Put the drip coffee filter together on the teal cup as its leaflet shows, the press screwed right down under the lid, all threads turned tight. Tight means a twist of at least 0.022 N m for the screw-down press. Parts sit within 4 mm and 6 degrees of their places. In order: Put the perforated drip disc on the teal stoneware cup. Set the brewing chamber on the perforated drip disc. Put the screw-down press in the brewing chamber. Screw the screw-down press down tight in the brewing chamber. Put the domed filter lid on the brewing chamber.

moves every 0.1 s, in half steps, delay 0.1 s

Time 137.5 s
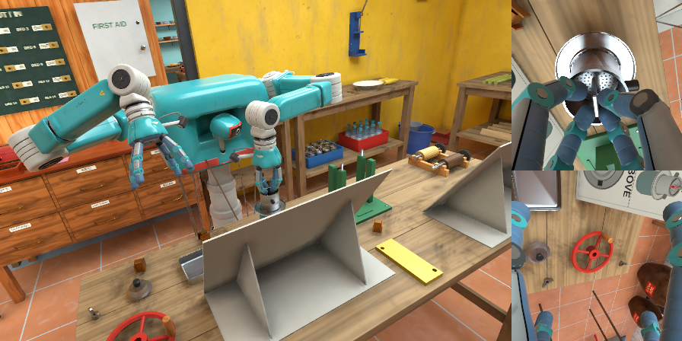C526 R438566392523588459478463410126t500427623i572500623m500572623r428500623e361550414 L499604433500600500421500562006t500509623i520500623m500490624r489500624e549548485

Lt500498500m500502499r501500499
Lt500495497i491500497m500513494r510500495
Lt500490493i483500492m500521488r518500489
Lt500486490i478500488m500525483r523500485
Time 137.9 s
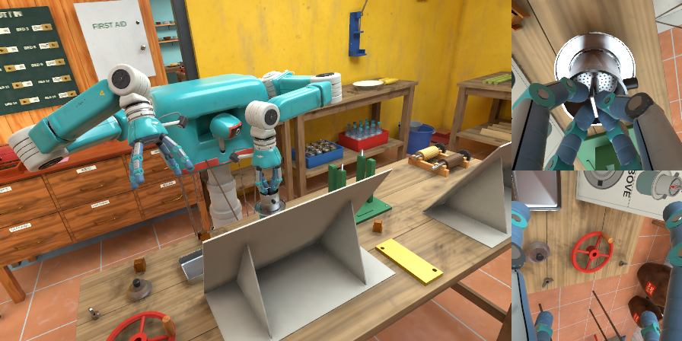C526 R438566392523588459478463410126t500427623i572500623m500572623r428500623e361550414 L498605433500600500422500562002t500507622i514500621m500491623r491500623e549548485

L499500503i485500492
L499502503500508500500i488500493m500523484
L501502502500544500500m499522485r521500486
L501502502500582500500m499522485
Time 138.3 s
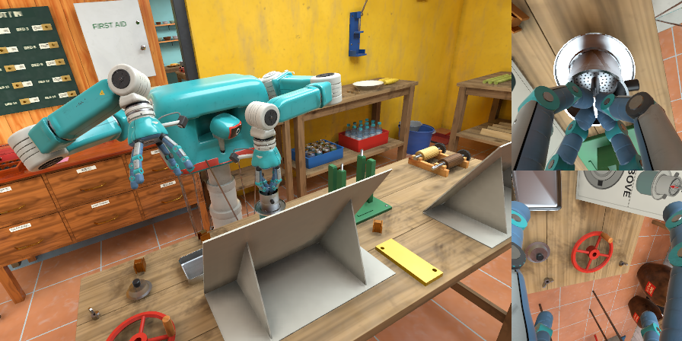C526 R438566392523588459478463410126t500427623i572500623m500572623r428500623e361550414 L498605433500600500430500572001t500506622i512500620m500492623r492500622e549549485

L500502500500602500500
L498500501500608500500
L499500503500610500500i489500494m499522485
L499502503501608502500m498523485r521499486
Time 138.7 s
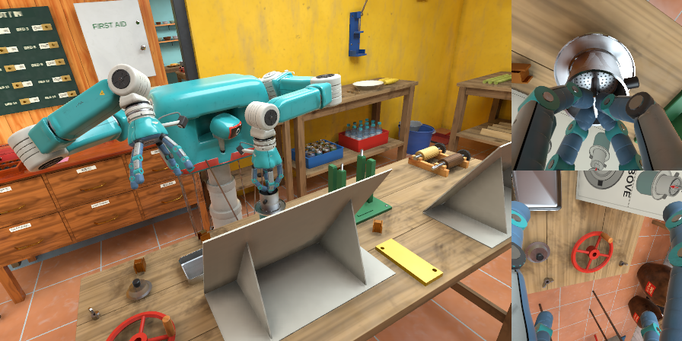C526 R438566392523588459478463410126t500427623i572500623m500572623r428500623e361550414 L498605433500600499499501600001t500506622i512500620m500491623r492500622e549549484

L501500502501608502500m498523485r521499486
L501500502500600500500t499487491i489499494m498523485r521499486
L501500502500564500500t499487491i489499494m498523485r521499486
Lt499487491i489499494m498523485r521499486
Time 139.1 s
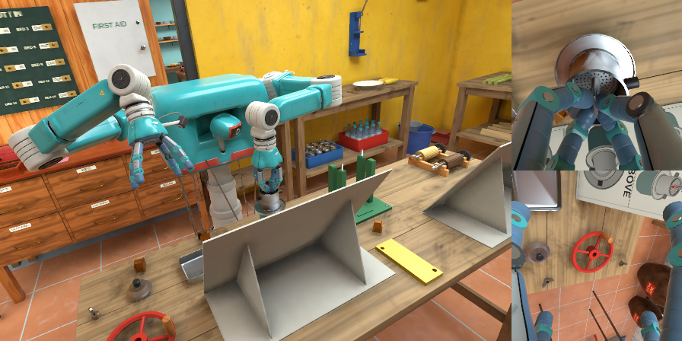C526 R438566392523588459478463410126t500427623i572500623m500572623r428500623e361550414 L498605433500600500561501580001t500506622i512500620m500492623r492500622e549550484

Lt499487492i489499494m497523485r521499486
Lt499487492i489499495m497523485r521499486
Lt499487492i489499495m497523485r521499486
L499502503t499487491i489499494m497523484r521499485
L499504503500502500500t499487491i489499494m497523484r521499486
L501504502500510500500t499487491i489499494m496523484r521499486
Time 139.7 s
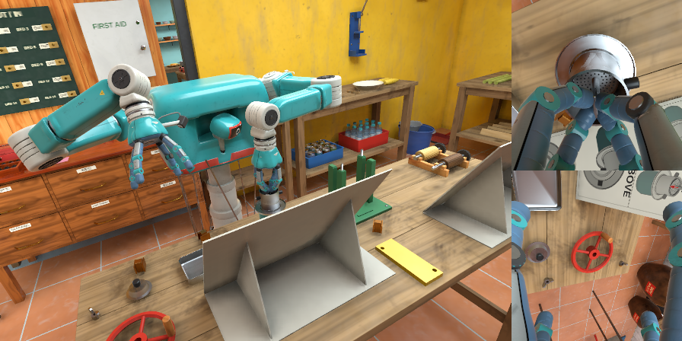C526 R438566392523588459478463410126t500427623i572500623m500572623r428500623e361550414 L498605433500600499562501578001t500506622i512500620m500492623r492500622e549550484

L501504502500516500500t499487491i490499494m496523484r521499485
Lt499487491i490499494m496523484r521499485
Lt499487492i490499495m496523485r521499486
Lt499488492i490499495m496523484r521499486
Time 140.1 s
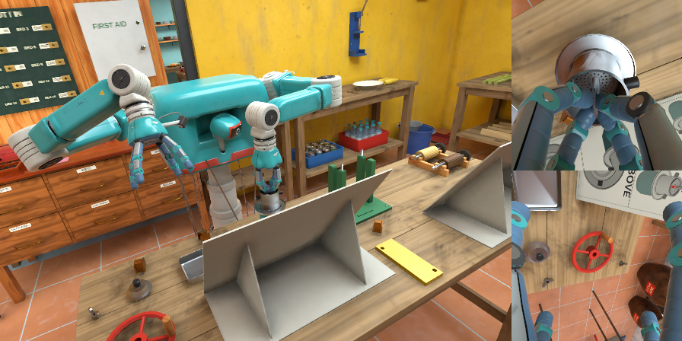C526 R438566392523588459478463410126t500427623i572500623m500572623r428500623e361550414 L498605433500600499568501574001t500506622i512500620m500492623r492500622e549550485

Lt499488492i490499495m496523484r521499486
Lt499487492i490499495m496523484r521499486
L500502500t499487491i490499495m496523484r521499485
L501500497t499488491i491499495m496523484r521498485
Lt498488492i491498496m495523484r521498486
Lt499490494i493499497m498518489r516499490
Lt500497498i498500499m499507497r506500497
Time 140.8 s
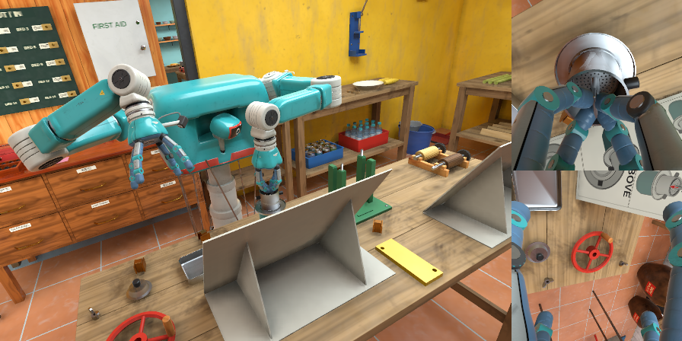C526 R438566392523588459478463410126t500427623i572500623m500572623r428500623e361550414 L498605433500600499568501574003t500507622i513500621m500491623r491500622e549550484

Lt500501500i501500500m500499500r499500500
Lt500502500i502500500m500498500r498500500
Lt500503500i503500500m500497500r497500500
Lt500503500i503500500m500497500r497500500
Li503500500
Lm500498499r498500500
